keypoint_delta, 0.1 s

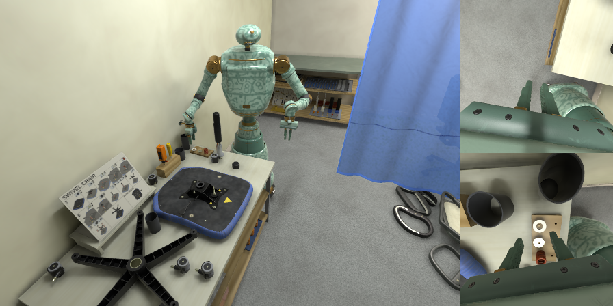R -337 993 1627, -1 100 -1, 24 1 97, 54. L 349 905 1465, -6 97 -22, -91 4 41, 18. Base. Camera 1745, -3 57 82, 100 5 0

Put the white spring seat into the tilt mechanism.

R500519504 L500500500 B500500500
